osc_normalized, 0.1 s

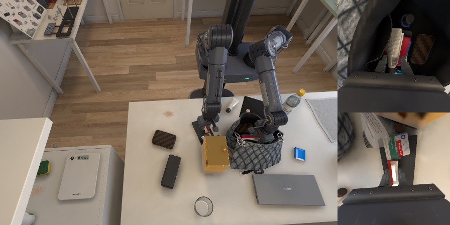R 476 -236 772, 0 0 -100, 28 -96 0, 21. L 576 23 807, 0 0 -100, -100 -7 0, 38. Base. Camera 962 -458 1746, -52 1 -85, 4 100 -1

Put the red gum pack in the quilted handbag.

[0.001, 0.000, 0.005, 0.000, 0.000, 0.000, 0.68, 0.004, 0.004, 0.145, 0.000, 0.000, 0.000, 0.31, 0.000, 0.000, 0.000]
